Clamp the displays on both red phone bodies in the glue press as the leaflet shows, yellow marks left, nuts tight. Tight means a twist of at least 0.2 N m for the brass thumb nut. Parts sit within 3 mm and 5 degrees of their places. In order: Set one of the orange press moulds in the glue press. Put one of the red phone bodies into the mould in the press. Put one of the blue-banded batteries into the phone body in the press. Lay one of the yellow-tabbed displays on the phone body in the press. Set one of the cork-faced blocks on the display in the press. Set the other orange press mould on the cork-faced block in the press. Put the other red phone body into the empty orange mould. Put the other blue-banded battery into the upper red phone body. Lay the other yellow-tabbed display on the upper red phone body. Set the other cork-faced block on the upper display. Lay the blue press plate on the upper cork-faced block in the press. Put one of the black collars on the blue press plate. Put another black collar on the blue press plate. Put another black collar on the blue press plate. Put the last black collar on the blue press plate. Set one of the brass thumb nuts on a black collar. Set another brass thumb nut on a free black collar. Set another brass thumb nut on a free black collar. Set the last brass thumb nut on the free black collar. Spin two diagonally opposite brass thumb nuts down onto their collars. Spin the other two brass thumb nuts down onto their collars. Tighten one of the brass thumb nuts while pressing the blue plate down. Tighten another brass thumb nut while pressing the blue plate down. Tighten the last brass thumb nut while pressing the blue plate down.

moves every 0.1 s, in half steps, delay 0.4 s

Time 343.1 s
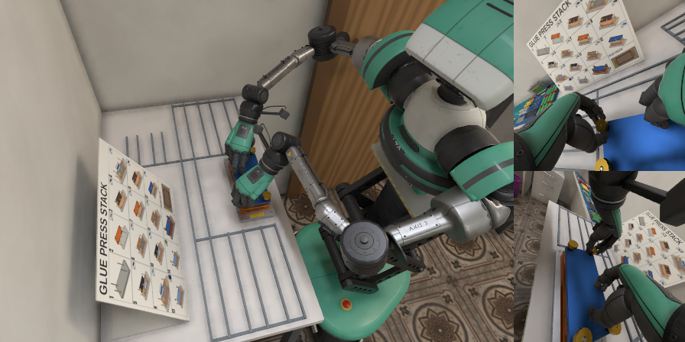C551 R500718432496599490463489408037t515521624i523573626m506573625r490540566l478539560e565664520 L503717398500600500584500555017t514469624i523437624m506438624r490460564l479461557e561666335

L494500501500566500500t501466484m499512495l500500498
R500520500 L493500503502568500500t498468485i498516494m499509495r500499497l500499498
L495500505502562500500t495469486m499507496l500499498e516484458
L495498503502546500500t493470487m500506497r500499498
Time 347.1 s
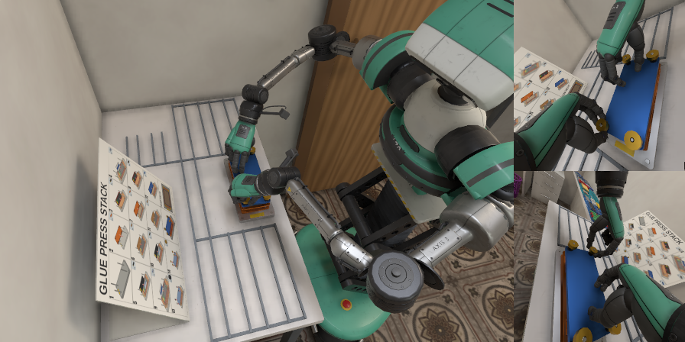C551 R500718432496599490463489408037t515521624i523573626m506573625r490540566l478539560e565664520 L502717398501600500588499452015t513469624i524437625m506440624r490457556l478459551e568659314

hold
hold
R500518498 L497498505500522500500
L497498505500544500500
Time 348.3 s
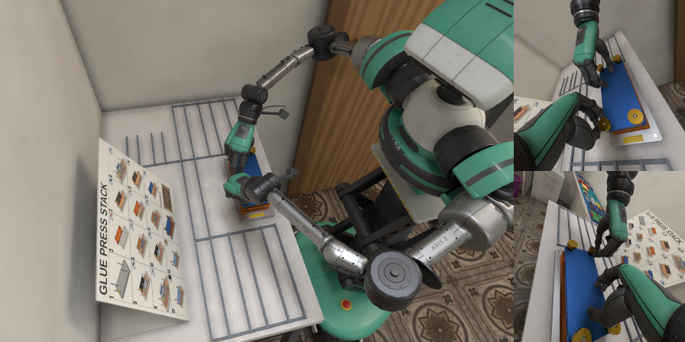C551 R499718432497599490463490408038t516520624i523573626m506573625r490540566l478539560e565664520 L501717398500600500547500412000t505456620i524437625m507446623r490457556l478459551e568658314

Rt498501500 L512502500498554498500t509504502i500505498m500497501
L510504500498554498500t510504502i500505498r500500501l500500501e479496543
L509504498498554498500t510503502i499504499m500497501r500501503l501501502
L509504498500554498500t510502502r500501504l501501503
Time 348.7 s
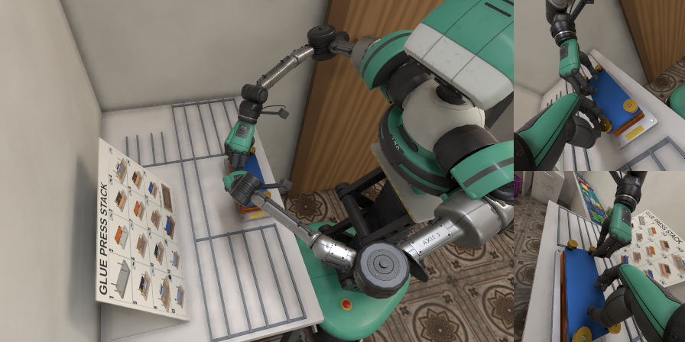C551 R499718433497599490463490408036t517522624i523573626m506573625r490540566l478539560e565664520 L501717399500600500515500401000t506455620i523438626m506447623r490457556l478459551e565661320

L509504498500554498500t509501501r500501504l501501503
L509504498498552500500t508500501i500504499r500501503l500501503
Rt498500501 L505502497498552500500i500502499r500501503l500501503
L503502496498550498500t507497500
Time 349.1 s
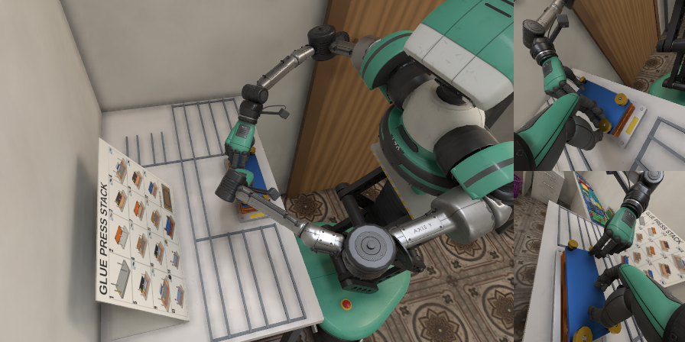C551 R499718433497599490463489408036t516522624i523573626m506573625r490540566l478539560e565664520 L501716399500600500477500403007t506463622i524437626m506445624r490458557l478459552e561661330

R501516496 L503502496498532498500r500500502
R500518498 Lt505496499m501500500r500500502l501500501
hold
Lt504495499
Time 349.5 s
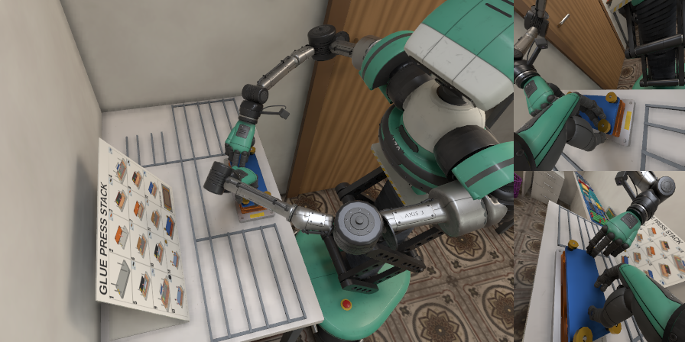C551 R500718432497599490463489408036t515522624i523573626m506573625r490540566l478539560e565664520 L502716399500600501439501420014t509469625i524436626m506442625r490459562l478461556e557659343

R502518498t499500500 Lt503494499m500501500
L501502494t501497500i500501500
L500502492t500501500i500499500m500499500
L500504492500496500500
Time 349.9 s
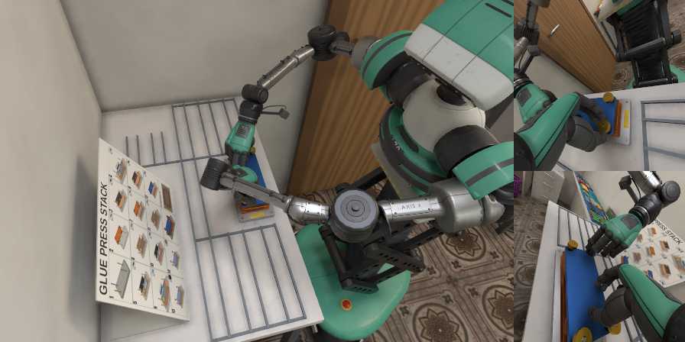C551 R499718432497599490463489408037t516521625i523573626m506573625r490540566l478539560e565664520 L502716399501600500432501426015t510470624i524437626m506442625r490459564l479461558e556658349

Rt499499500 L499504494500488500500t501503500i500498500m500498500
L499504494500456500500t501503500i500498500m500497500e509508433
L499504494498418498500t501505500i500495500m500494500
L501502494500394498500t502508500i500491500m500487500r500500501l500500501
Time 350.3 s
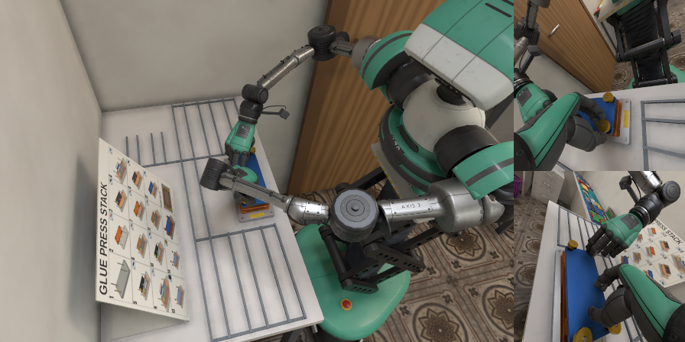C551 R499718432497599490463489408037t515521624i523573626m506573625r490540566l478539560e565664520 L502716399501600500432501426016t509470625i524436626m506442625r490459564l479461558e556658349

L501500496502386500500t503507500m500486500e546506383
L500500500502394500500t504504500i499497499m500490500r500500502l500500502
L500498502502406500500m500498500l500500501
R500518500 L500500502502418500500m500502500
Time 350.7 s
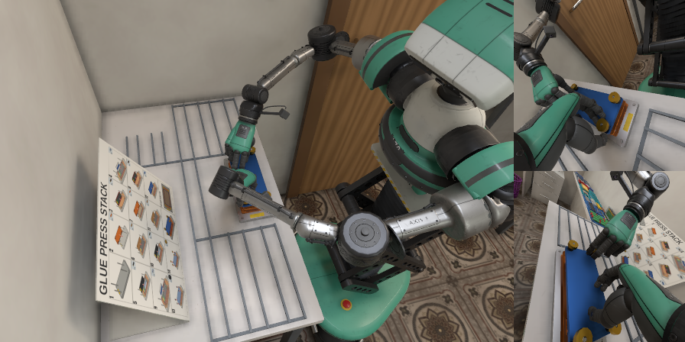C551 R500718432496599490463489408037t515521624i523573626m506573625r490540566l478539560e565664520 L502717398501600499459499409023t510473624i524433626m506437625r490459564l479461558e559660336

L500498502504450501500
Rt500500501 L500500502502482500500
L498502502500496500500
Rt500501501 Le498492500
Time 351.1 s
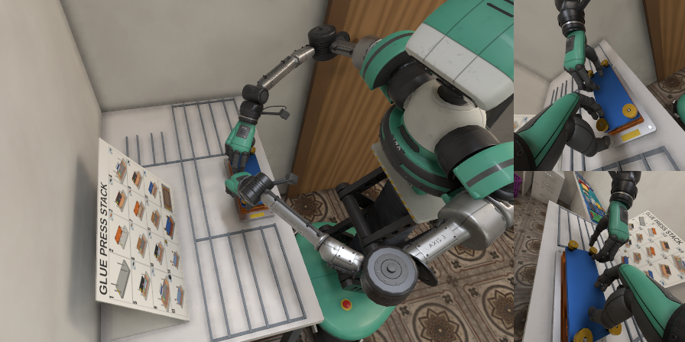C551 R500718432496599490463489408038t515521624i523573626m506573625r490540566l478539560e565664520 L502717398501600499540499408038t514479624i523427625m506425625r490459566l479461559e567659317

hold
hold
Lt501498500m500501500
L496502501t501492500i500506500m500507500
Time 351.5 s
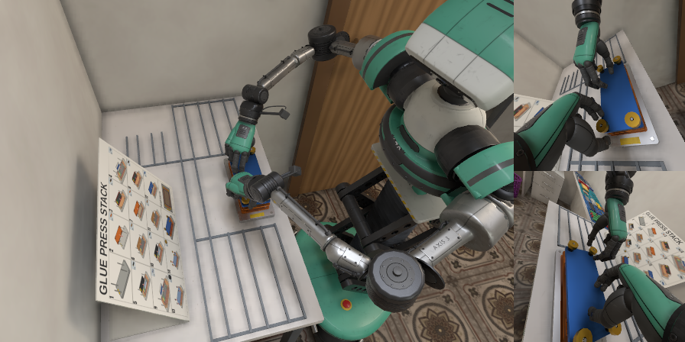C551 R500718432496599490463489408038t515520624i523573626m506573625r490540566l478539560e565664520 L503717398501600500554500416038t514479624i523427625m506427625r490459566l479461559e568657314

Lt500488500i500511500m500512500
Lt500489500i500511500m500512500
Lt500501500i500504500m500505500
Lt500502499i500502500m500503500
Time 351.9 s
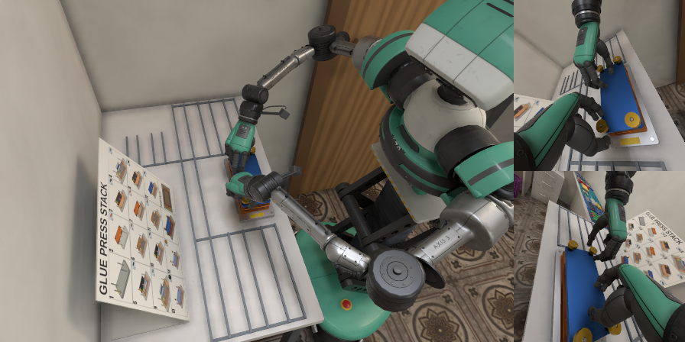C551 R500718432496599490463489408037t515521625i523573626m506573625r490540566l478539560e565664520 L503717398501600500554500416036t515479625i523427625m506427625r490459566l479461559e568656314

Lt501485495i499505498m500505497r500500499l500500499
Lt503472490i498512496m500511494r500500497l500500497
L498500500500506500500t505461483i498517493m499516491l501500497
L498500502500518500500m499516492r500500497
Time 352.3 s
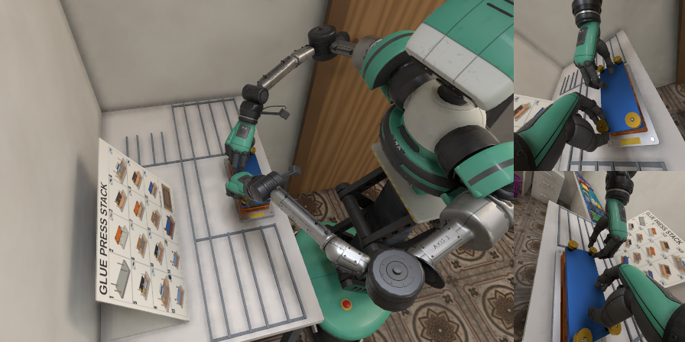C551 R500718432496599490463489408037t515521625i523573626m506573625r490540566l478539560e565664520 L502717398501600500554500416020t515472625i524437625m506438626r490459566l479461559e568656314

Rt500501500 L498500502500526500500t505464484i498517493r500500497l501499498
L498500502500530498500l501499498
L498500502500526498500t503466486i497517494m500513494r500500497l500500498
Lt501469487i496516494m500512495r500500497l500500498
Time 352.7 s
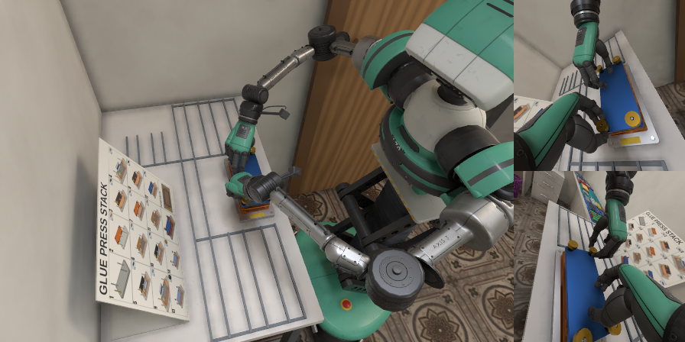C551 R500718432496599490463489408038t515521625i523573626m506573625r490540566l478539560e565664520 L502717398501600500551500414016t515469624i524438625m506440624r490460563l479461557e568656314

Lt500471488i496515494m500510495l500500498
Lt499474490i497513495m500509495r500499497l500499498
L497500504t499476491i498513496m501509496l500499498
L497500504500506500500t499478492i498512496m501508497
